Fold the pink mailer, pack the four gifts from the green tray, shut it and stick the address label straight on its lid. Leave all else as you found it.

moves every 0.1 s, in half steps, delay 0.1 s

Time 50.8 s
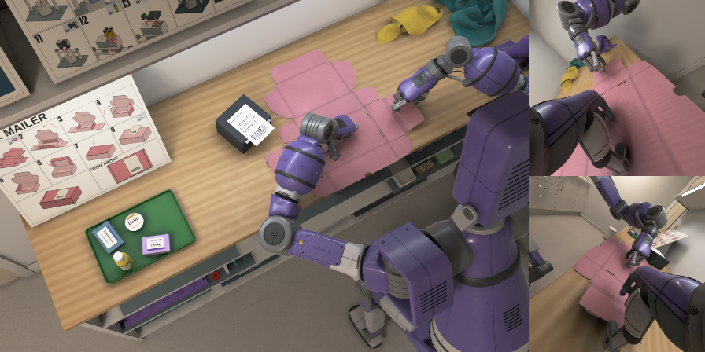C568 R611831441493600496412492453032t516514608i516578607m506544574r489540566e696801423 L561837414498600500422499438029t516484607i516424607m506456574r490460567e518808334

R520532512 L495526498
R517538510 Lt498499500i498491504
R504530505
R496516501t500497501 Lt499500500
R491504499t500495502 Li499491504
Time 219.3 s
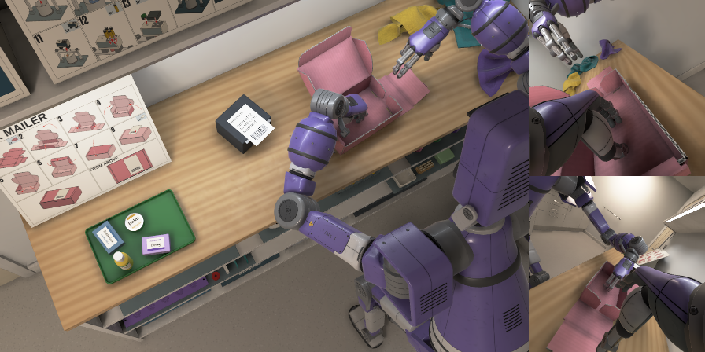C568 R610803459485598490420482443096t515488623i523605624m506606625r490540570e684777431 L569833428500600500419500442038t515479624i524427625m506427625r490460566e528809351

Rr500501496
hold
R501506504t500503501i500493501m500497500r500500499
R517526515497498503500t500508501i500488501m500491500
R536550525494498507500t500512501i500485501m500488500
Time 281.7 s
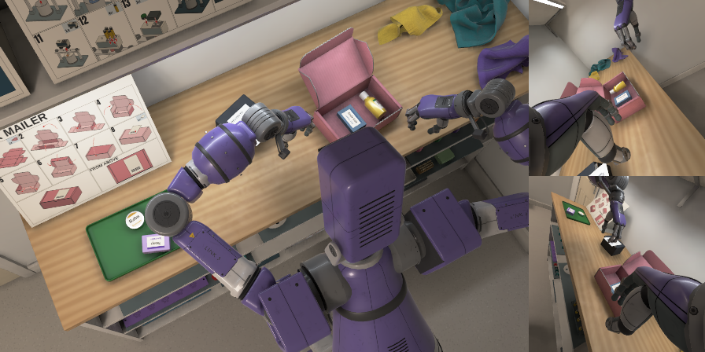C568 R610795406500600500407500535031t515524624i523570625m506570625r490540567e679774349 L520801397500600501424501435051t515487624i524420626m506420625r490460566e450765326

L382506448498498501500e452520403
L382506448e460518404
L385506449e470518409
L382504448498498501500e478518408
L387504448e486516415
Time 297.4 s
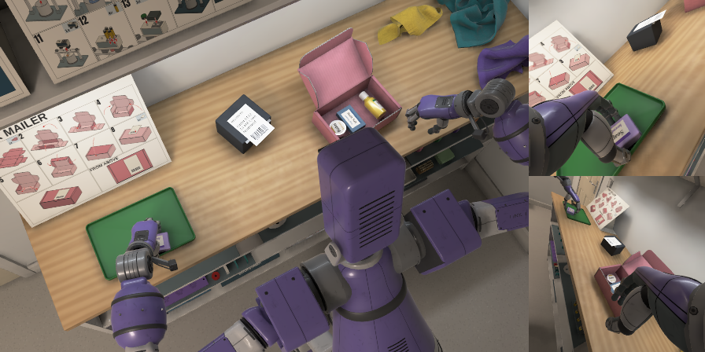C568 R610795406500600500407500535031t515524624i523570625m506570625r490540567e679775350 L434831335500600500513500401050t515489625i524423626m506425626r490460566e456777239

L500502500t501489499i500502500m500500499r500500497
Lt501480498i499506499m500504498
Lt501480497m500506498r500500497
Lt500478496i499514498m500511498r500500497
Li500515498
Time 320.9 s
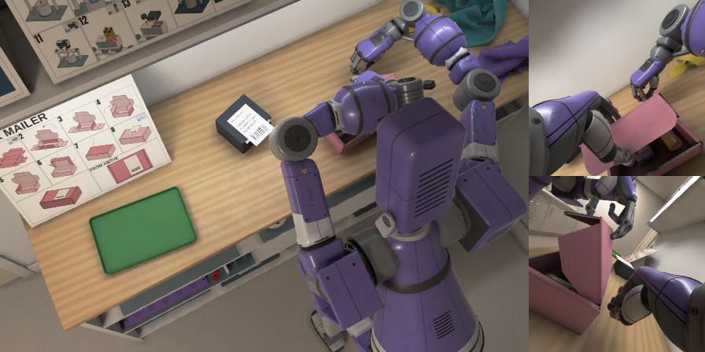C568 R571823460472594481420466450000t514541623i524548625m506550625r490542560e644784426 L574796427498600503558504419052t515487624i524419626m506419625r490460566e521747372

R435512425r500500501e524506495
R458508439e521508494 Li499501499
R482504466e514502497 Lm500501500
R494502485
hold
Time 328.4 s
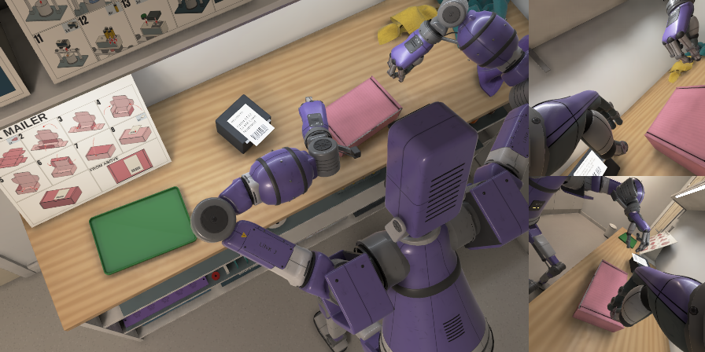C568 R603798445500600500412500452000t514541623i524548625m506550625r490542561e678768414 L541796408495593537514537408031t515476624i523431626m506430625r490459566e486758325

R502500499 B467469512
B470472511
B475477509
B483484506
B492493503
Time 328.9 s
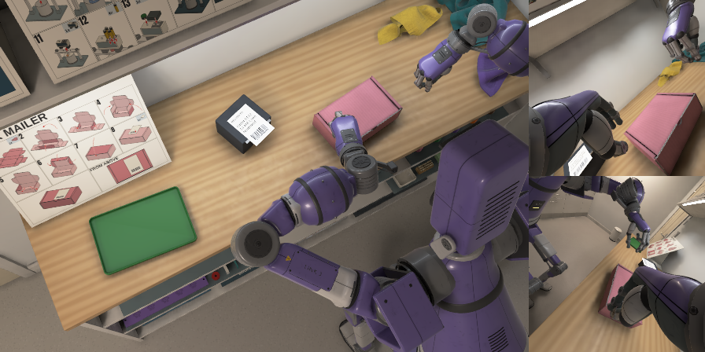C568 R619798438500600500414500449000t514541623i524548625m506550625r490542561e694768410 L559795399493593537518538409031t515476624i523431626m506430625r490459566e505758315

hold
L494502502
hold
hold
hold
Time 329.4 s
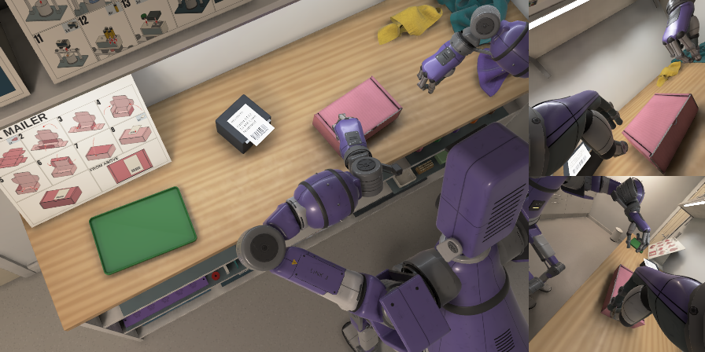C568 R619798438500600500414500448000t514541623i524548625m506550625r490542561e694768410 L559795399493593537518538409031t515476624i523431626m506430625r490459566e505758315

hold
L472504500510488504500
L442508500522474513500
L410514501533460519500
L392516504539452523500e492540497
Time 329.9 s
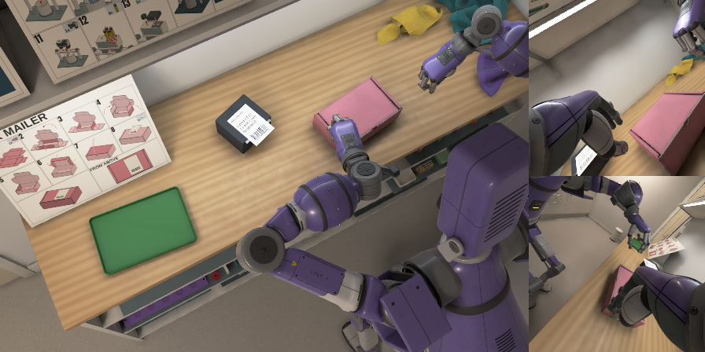C568 R619798438500600500414500448000t514541623i524548625m506550625r490542561e694768410 L551796399482587545527548417031t515476624i524431626m506430625r490459566e503763313

Re500500500 L383518504545446525500e494546502
L386522500545448525500e501552513
L400548499539454523500e500562517
L421574501529464519500e509566527
L452578509517480510500e509556522
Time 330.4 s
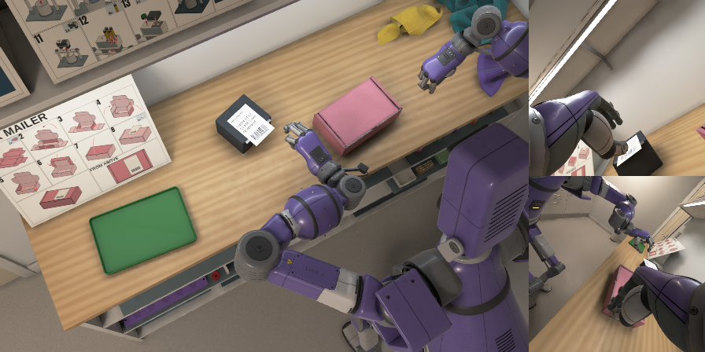C568 R619798438500600500414500448000t514541623i524548625m506550625r490542561e694768410 L521804400443560556542580456031t515476624i524430626m506430625r490459566e503777315

L473568513e509540516
L488540509
L497514503
hold
hold
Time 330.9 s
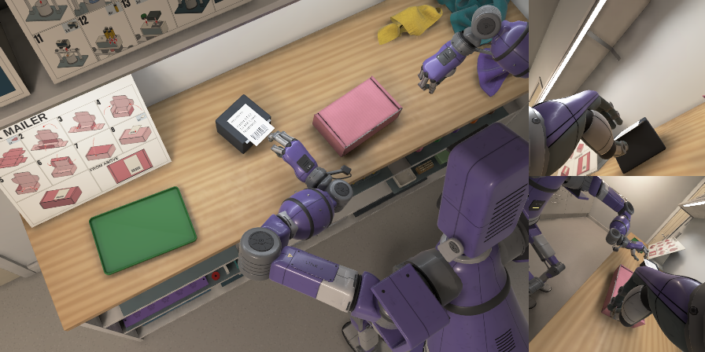C568 R619798438500600500414500448000t514541623i524548625m506550625r490542561e694768410 L516815402439556556542583463031t515476624i524430626m506430625r490459566e504783317

L487504512
L472508522
L464510529
L465508531e502498506
L474506526e503496507
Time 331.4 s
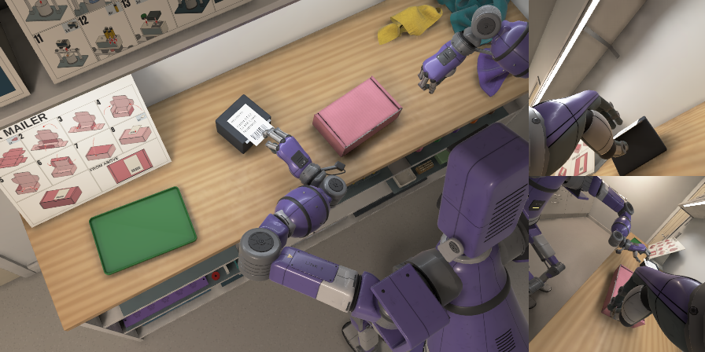C568 R619798438500600500414500448000t514541623i524548625m506550625r490542561e694768410 L510817407438556555542583463031t515476624i524430626m506430625r490459566e504783317

L484502515
Ri500502500 L492500507
hold
hold
Ri501502500
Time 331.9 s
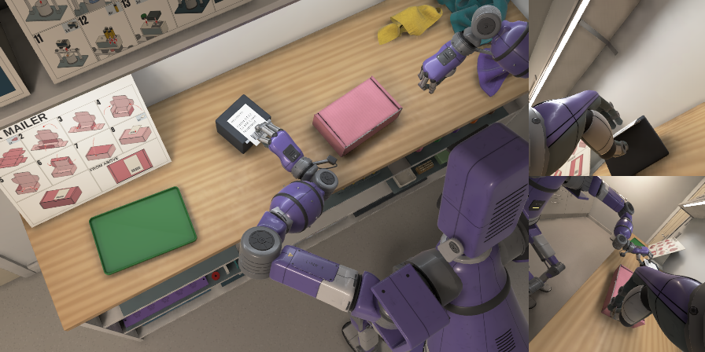C568 R619798438500600500414500448000t514541623i523548625m506550625r490542561e694768410 L507818410439556556542583463031t515476624i524430626m506430625r490459566e504783318

Rt500501499i502504501 Lt500496500i500504500m500503500
Rt499496500i503510502m500506501r500499501 Lt500494500i500506500m500505500
Rt499485501i502517502m500516501r500499503 Li500507500m500505500
Rt499479501i501523501m500522501r500499505 Lt500495500i500507500m500505500
Ri501518500m500517500 Lt500496500i500507500m500505500
Rt501491500i499511499 Lt500496500i500507500m500505500
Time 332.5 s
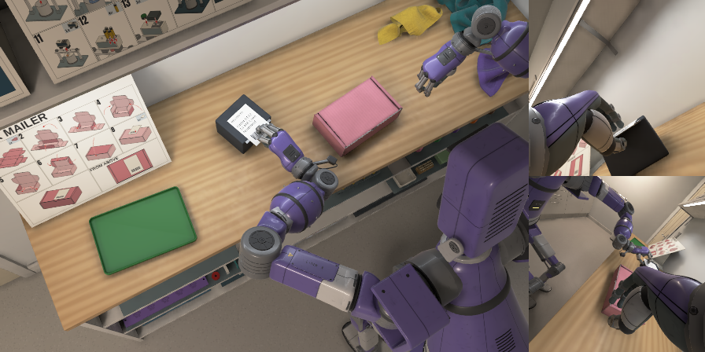C568 R619798438500600500414500448032t513522624i525569627m506570626r490540565e694768410 L507818410439556556542583463015t516469624i524440626m506437626r490459566e504783318

Ri499504499 Lt499496500i500507500m500505500
Rt501500500 Lt499496500i500507499m500505500
Lt500496500i500503499m500506500
Lt500495500m500506500
Lt500495500m500506500
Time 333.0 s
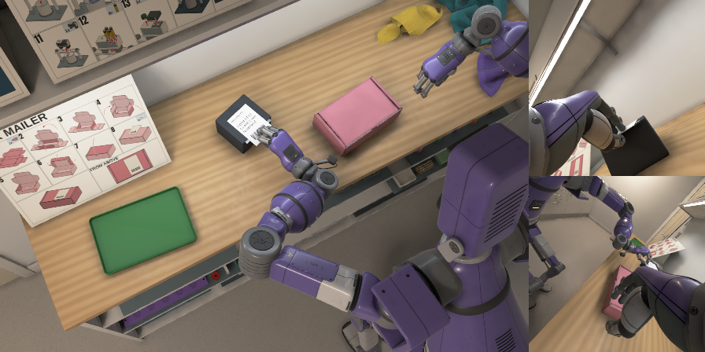C568 R619798438500600500414500448038t514520624i524573626m506573625r490540566e694768410 L507817410438556556542583463004t515464625i524446626m506445626r490459566e504783318

Rt501501501i499500500 Lt500496499i499504499m500502499
Lt501491496i499507498m500504496r500500497
Lt502486494i498508497m500507495
R498500501 Li498508497r500500497
R491502506 L500498500r500500497
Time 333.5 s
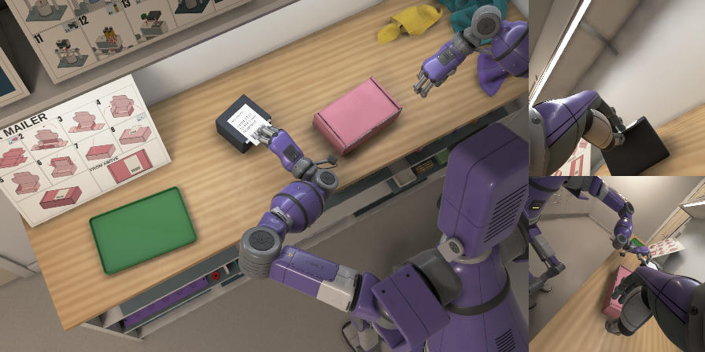C568 R619798438500600500414500448037t515521625i524573626m506573625r490540566e694768410 L506817410438555556542583463000t515461623i524447626m507446625r490459563e504783318

R483502511 L500492500t501489496
R476504516500502500500 L500480500i498508497m499506497r500500497
R470504521 L500466500r500500497
R468504522 L502450499e494470491
R467504520500502500500 L504436499r500499497e498464494
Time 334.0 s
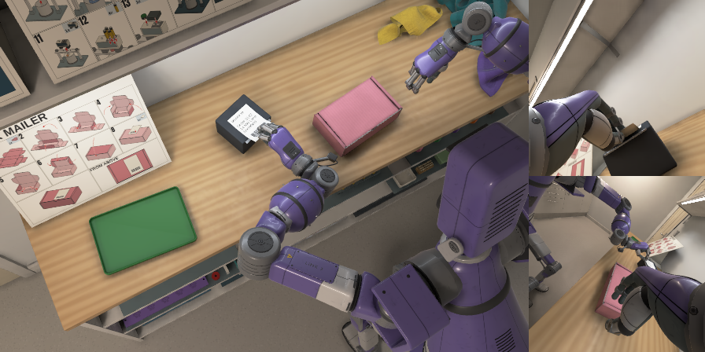C568 R613799442500600500414500449037t515521625i524573626m506573625r490540566e686768413 L507810410439556556542583463000t515459623i524449625m506448624r490459559e504779316

R468506522 L512418502e498458494
R466506522 L526410507501502502500e505458507
R466506522502502499500 L560436515504504505500r500499499e513472532
R468504522 L591472524507506506500e528492564
R468504522501502502500 L606494529507508506500e538504578
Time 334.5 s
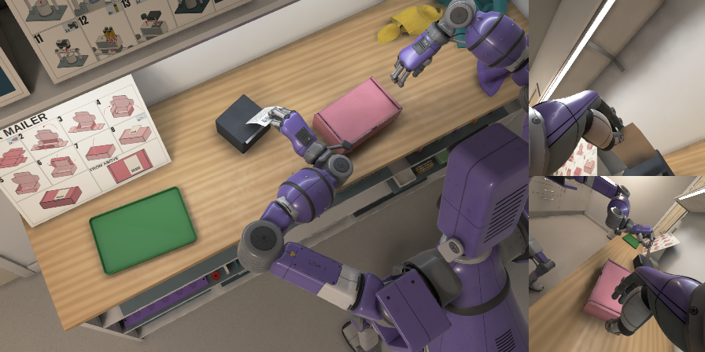C568 R603800448501600500413500451037t515521625i524573626m506573625r490540566e676767417 L519793413439553559538585464000t515459623i524449625m506448624r490458556e506771323

R466504522501502502500 L609500530507508506500e549508584
R466504522 L610500527507508506500e554512582
R466506522502502499500 L612504526507508506500e563512582
R468506522 L608502528507508506500e567508577
R468506522500502500500 L611502529507508506500e572514572
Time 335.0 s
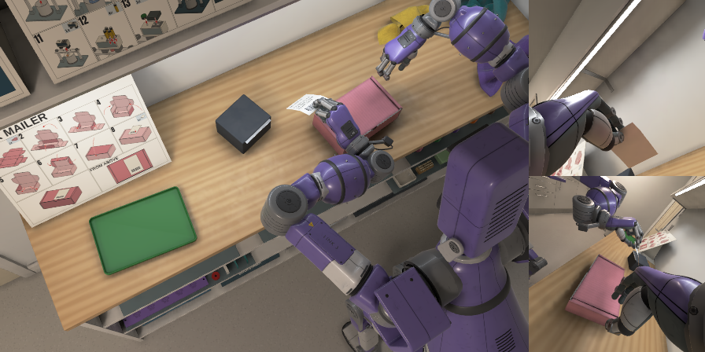C568 R594802454500600500412500452037t515521625i524573626m506573625r490540566e664767418 L548793421441546566531589467000t515459623i524449625m506448624r490458556e521774345

R468504522500502500500 L608500528507508506500e572534562
R465506520500502500500 L608504528505508507500e570556552
R466506522502502499500 L605506527507508506500e574562544
R468504522502502499500 L600512525506508504500e572558536
R474502517 L571524517504506505500e553556520
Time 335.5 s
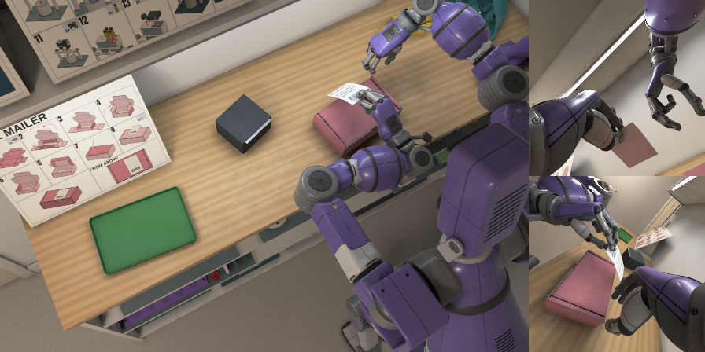C568 R585803460500600500411500453037t515521625i524573626m506573625r490540566e648766418 L577794429443539572524592470000t515459623i524449625m506448624r490458556e541787359

R483502511 L533534508503504503500e527552502
R490500506 L510524503e509534496
hold
hold
hold
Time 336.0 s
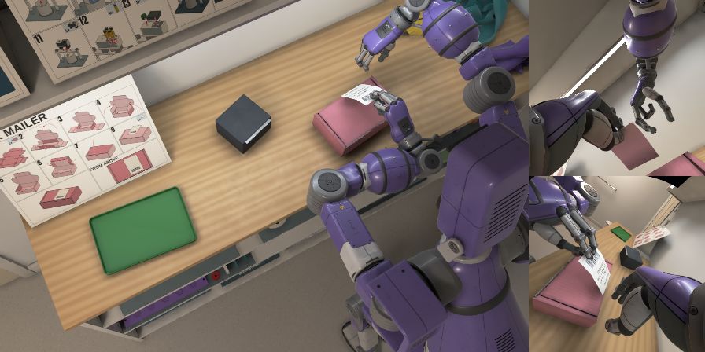C568 R583803461500600500411500454037t515521625i524573626m506573625r490540566e643766417 L582798430444537574523593471000t515459623i524449625m506448624r490458556e545794359

R500500500500502500500
hold
L498500501
hold
hold
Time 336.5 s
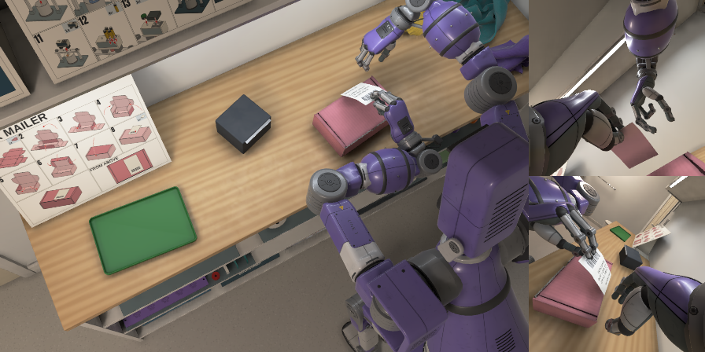C568 R583803461500600500411500454037t515521625i524573626m506573625r490540566e643766417 L582798430444537574523593470000t515459623i524449625m506448624r490458556e545794359

hold
R495502493 L502508499501498497500
R491504484 L503514497504496494500e510526498
R486506475 L503516497506496493500e514532497
R481506469 L502516499504496494500e511530496
R480506467 L500516500e509528494
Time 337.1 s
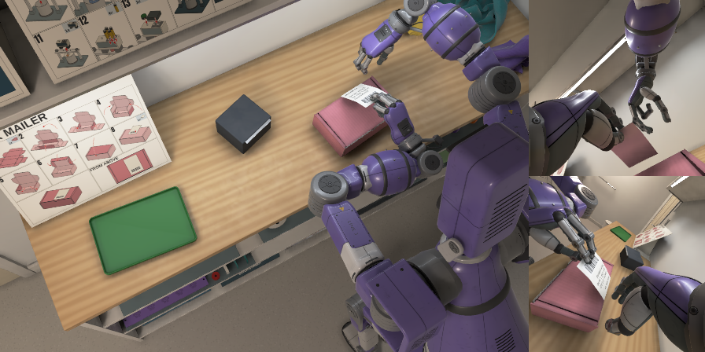C568 R581804457501600500411501454037t515521625i524573626m506573625r490540566e648767418 L582801429444537574527593474000t515459623i524449625m506448624r490458556e547800358

R480508467 L502520499e506528493
R481508469 L503520497e505524491
R480512467 L505520491e507526491
R481514469 L505518491e507526491
R482520471 L507520491e508526493
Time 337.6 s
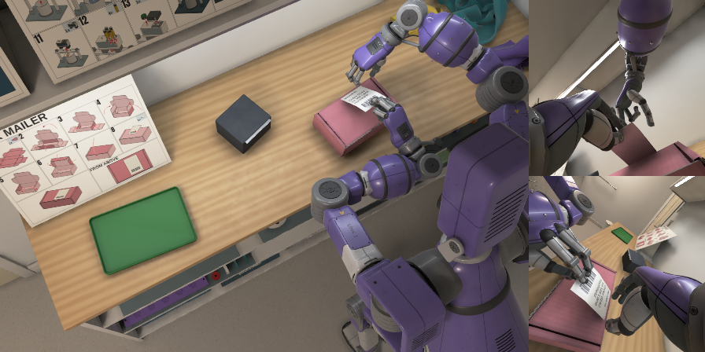C568 R575807448501600500411501454037t515521625i524573626m506573625r490540566e652768418 L583806428443537573528593474000t515459623i524449625m506448624r490458556e548807356

R487524477 L505520491t500491497m499504499r500499499e508524493
R490530480 L505518491e507524491
R492526486 L504518494e507526491
R494518491 L503518497e507524491
L501512497
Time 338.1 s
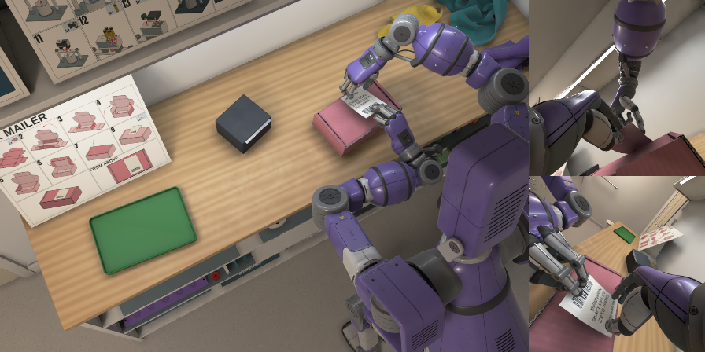C568 R572813443501600500411500454037t515521625i524573626m506573625r490540566e654771419 L585811426443538573528593474000t515460623i524449625m506448625r490457555e550813353

R500502500 L501504497
hold
R500500500
R500502500 Lt500493497i499505498m500503498
R499508498500498500500 Lt500498499i500502499m500501499
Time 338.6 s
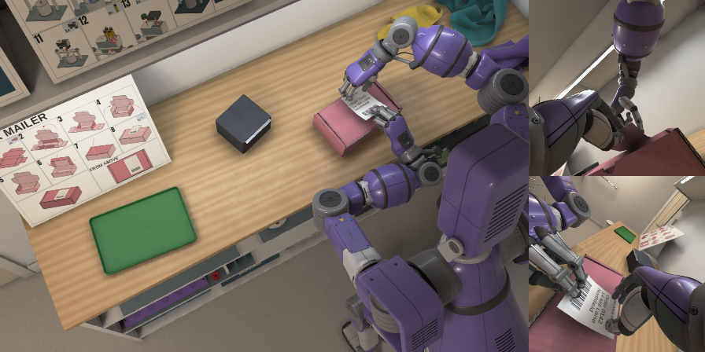C568 R572814443500600500411500454037t515521625i524573626m506573625r490540566e654772419 L585812426443537573528593474000t514460623i524449625m506448625r490457555e550814353

R499516498 Lt500501500i500499500m500499500
R499518498 Lt500501500i500498500m500499500
R500516500 Lt500502500i500497500m500498500
R500514500 Lt500503500i500497500m500497500
R500514500 Lt500507500i500493500m500493500r500501502
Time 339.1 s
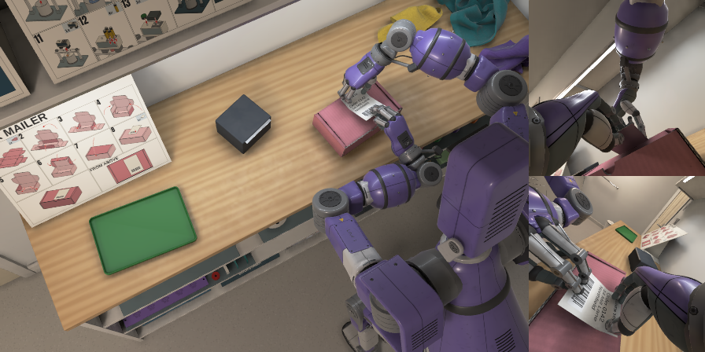C568 R572817442500600500411500454037t515521625i524573626m506573625r490540566e654773419 L585812426443537573528593474002t514463623i524447625m506445625r490457555e550814353

R500518500 Lt501511501i500489501m500491501r500501505
R501522502m501500500 Lt501511501m500492501r500501506
R503522501 Lt501509501r500501505
R503524501 Lt501506500i500498500r500501505
Lr500502504
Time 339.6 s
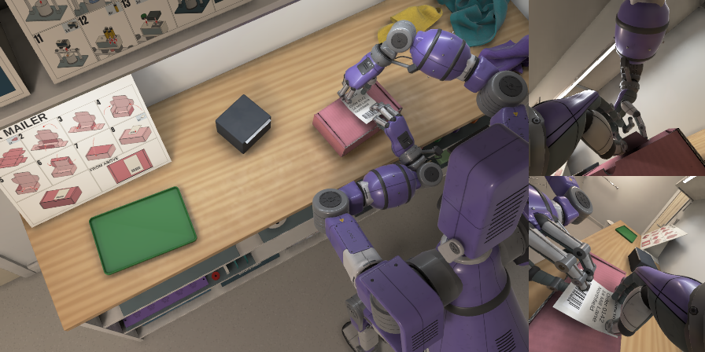C568 R572817442500600500411500454037t515520625i524572625m507572625r490540566e654774419 L585812426443537574528593474026t514477624i524436626m506435626r490459563e550814353

Rt501501500m500501501 Lt502501500r500501503
hold
Rt501502500 Lt502498501r500500501
hold
Lt502497500
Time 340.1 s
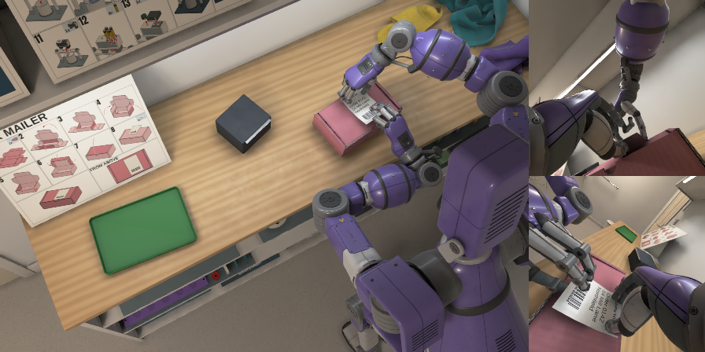C568 R572817442500600500411500454037t515520624i524572625m506572625r490540566e654774419 L585812426443537574528593474026t515477625i524435626m506435626r490460566e550814353

Ri501500500 Lt502497500
Lt501497500
Rm500502502 L500502504
Rt501503500i500501500 L500502506t501498500
hold
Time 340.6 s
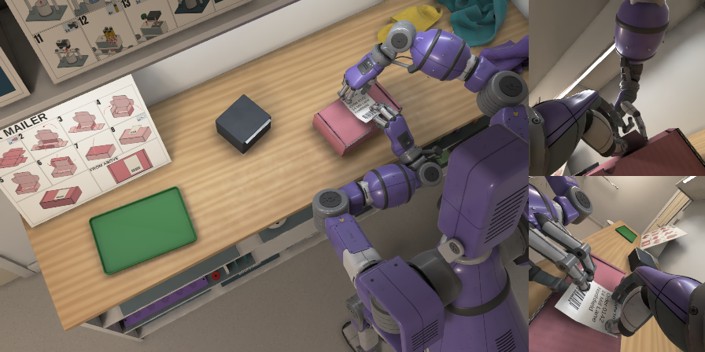C568 R572817442500600500411500454037t515520624i524572625m506572625r490540566e654774419 L585812426443537573528593474023t515473625i524435626m506435626r490460566e550814353

hold
Rt501503499
L499502503500498500500t500499500
Lt499499500
Rt501503500
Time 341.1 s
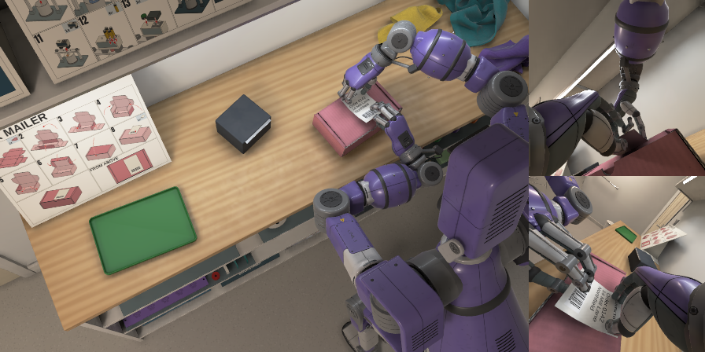C568 R572817442499600500411499454036t515521624i524573625m506572625r490540566e654774419 L585812426443537573528593475021t516472625i524435626m506435626r490460566e551814353

Rt501503500m500503502 L500502500e500508496
L501502497e503514492
L503502497e503516492
Re498502501 L504500494e505516491
L506502493e505516491
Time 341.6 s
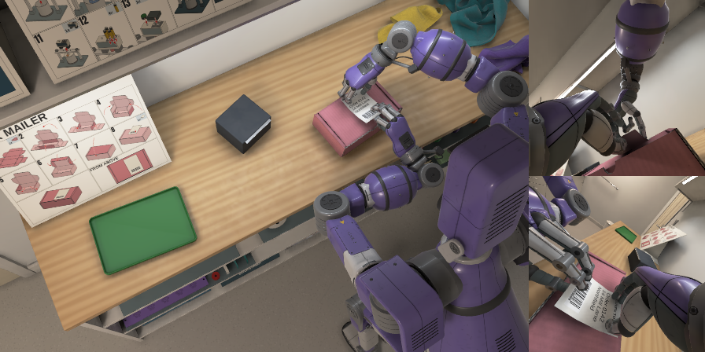C568 R572817442499600500411499454036t515521624i524573625m506572625r490540566e654774419 L586812425443537573528593475021t515471625i524435626m506435626r490460566e552817352

L506502493e505516491
Rt501503501i500500501m499503503 L506502493e507516491
L506500493e507516491
Ri499499500 L508500493e508516493
L509500490e508516493
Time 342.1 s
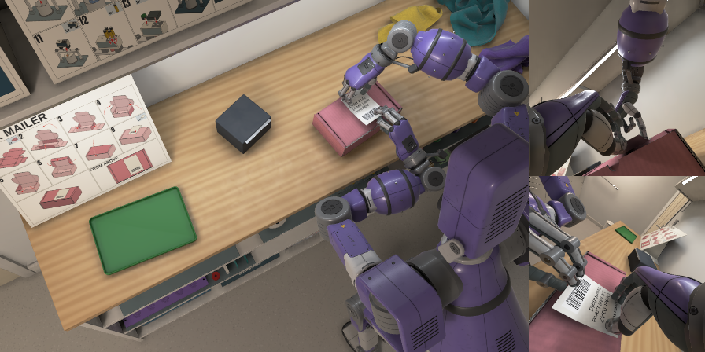C568 R572817442499600500411499454036t515522625i524572626m506572626r490540566e654773419 L588812422443537573528593475021t515471625i524435626m506435626r490460566e554821349

Rm500504502 L509500490e507516491
Ri501501500 L506500493e508512493
L503502497
Rt501502499
L499502503
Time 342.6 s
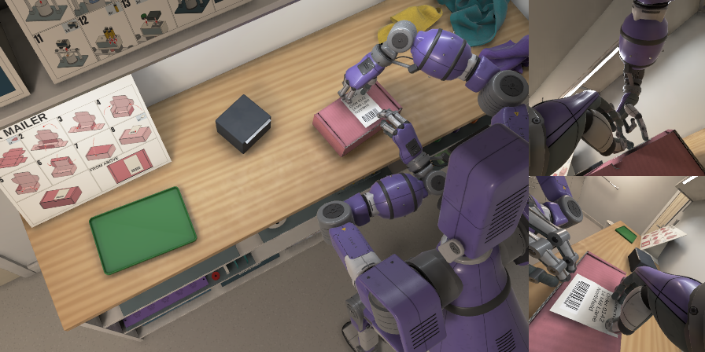C568 R572817442499600500411499454036t515522625i524573626m506572625r490540566e654773419 L590812420443537573528593475021t515471625i524435626m506435626r490460566e555824348

Rt501501499
R504524499 L502500499
R508522493t502502500 L507498491e507510495
R514522486 L511494485e512516491
R518520480499500496500m501505502 L513490484e512514491
R519520477t502500500 L513488484e512512493
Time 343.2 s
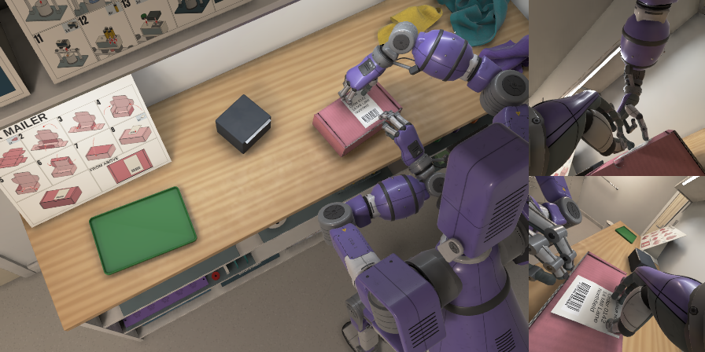C568 R573817441498600501411499454034t515523624i524573626m505572625r490540566e658773419 L591811418443537573528593474021t515471625i524435626m506435626r490460566e557826347

R520520479i499500500m502504502 L510488487e510512494
R518520480t502498501 L506490493e509508496
R517520478t502497501 L503496497
R519520477i501500500
R520520479t503496501m501502501
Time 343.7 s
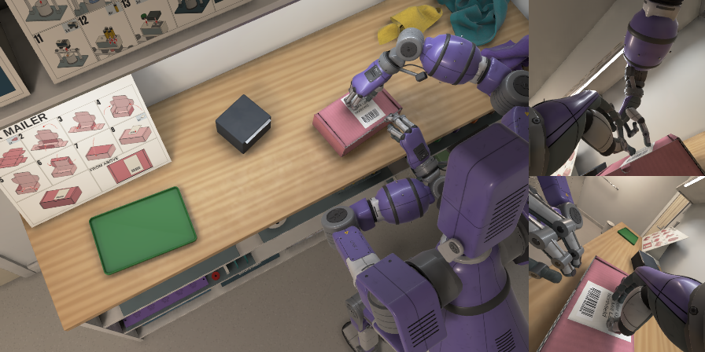C568 R577817436498600501411499454035t514523624i523573625m506574626r490540566e664773419 L593808415443537573528593475021t515471625i524435626m506435626r490460566e559828346

R520520479t503496501m501501501
R520518479
R517518478
R518518480m501501501
R520516479
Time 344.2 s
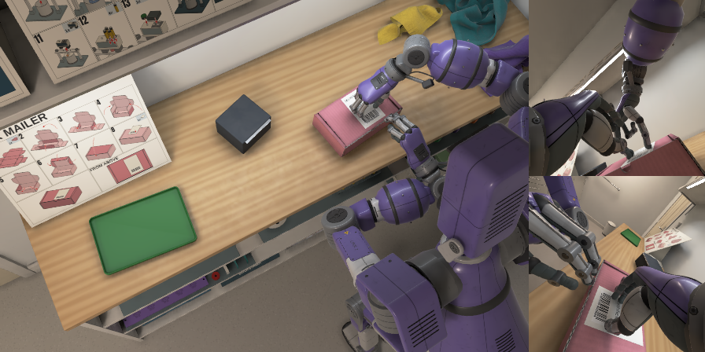C568 R580818431498600501411499454038t515520625i524572625m506573625r490540566e670773418 L593808415443537573528593475021t515471625i524435626m506435626r490460566e559828346

R519516477e518496497
R517516478
R516516481t504499500m501501502
R514516486m500501502
R510516492
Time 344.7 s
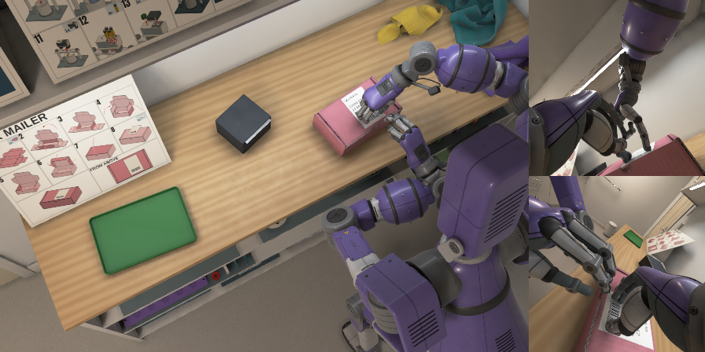C568 R584818426499600501411499454037t515520625i524572625m507573625r490540566e675772417 L593808415443537573528593475021t515471625i524435626m506435626r490460566e559828346

R507512495
R505506496t501500500
R504494499m501502501
R502482499t498501500
R500478500m500501500
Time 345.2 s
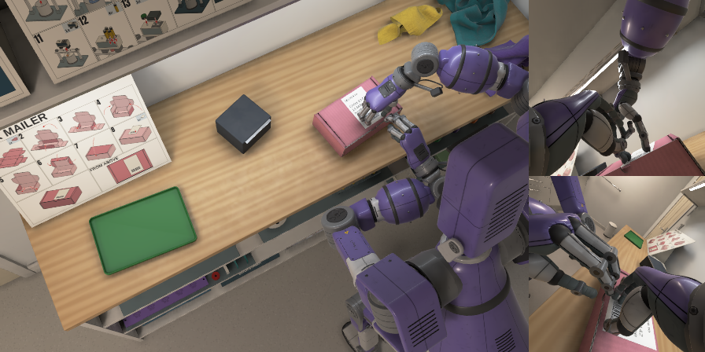C568 R585817426500600500411500454038t518520625i524572625m507574627r490540566e675772417 L593808415443537573528593475021t515471625i524435626m506435626r490460566e559828346

Rt498501500m500499499
hold
Rm500499499
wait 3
R498500501 L501500497
hold
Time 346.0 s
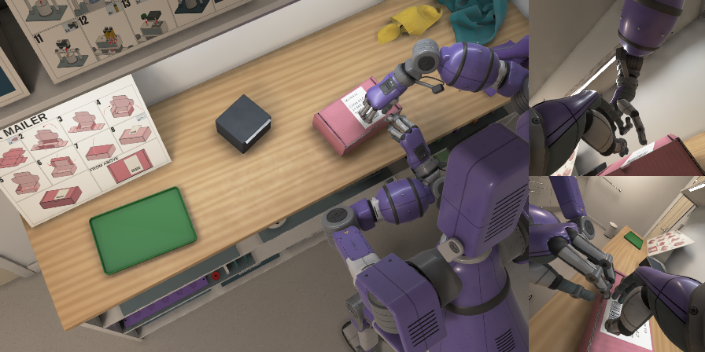C568 R585815426500600500411500454037t515521625i524572625m507573625r490540566e675771417 L593808415443537573528593475021t515471625i524435626m506435626r490460566e559828346

hold
hold
R513454516499506503500t500495500i500505500m500505500 Lt500505500i500495500m500495500
R530414538498514505500t500489500i500511500m500511500
R553414563497526510500t500488500i500512500m500512500e543474485
R571442581496534512500e557488481 L500496500
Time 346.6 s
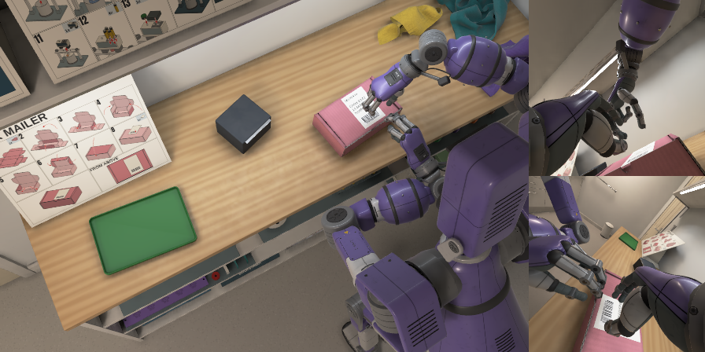C568 R589803431497600499408497460051t515514625i524580625m507580625r490540566e680767416 L593808415443537573528593475029t515475625i524431626m506431626r490460566e559828346

R581452595495540515500e562496477 L502480499e506504500
R580458593495538515500e552500479 L503456497e515506500
R566466575498532512500 L504432494
R550474555499524509500 L504418494e508466531
R527486530500514504500 L502426495e503458535
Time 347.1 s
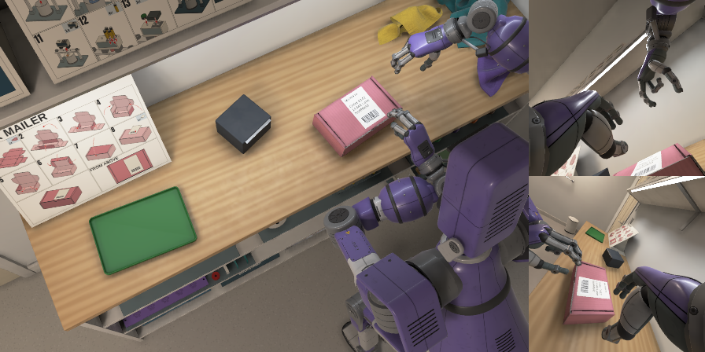C568 R608792453484599499402484492062t515508625i524585625m507586625r490540566e692767411 L594797414443538573528592474031t515476625i524430626m506430626r490460566e561825349

L503444497e505470524
L501468497e504486511
hold
R500502500
hold
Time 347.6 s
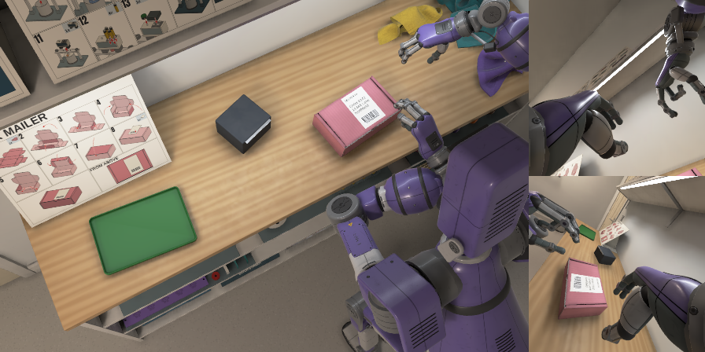C568 R610790456483599499402483496062t515508625i524585625m507586625r490540566e692767411 L595787413443537573528593474031t515476625i524430626m506430626r490460566e562821352

hold
hold
hold
hold
hold
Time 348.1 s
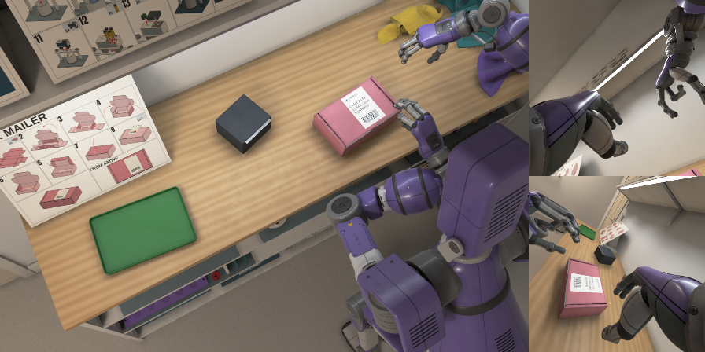C568 R610790456483599499402483496062t515508625i524585625m507586625r490540566e692767411 L595787413443537573528593475031t515476625i524430626m506430626r490460566e562821352

hold
hold
hold
hold
hold
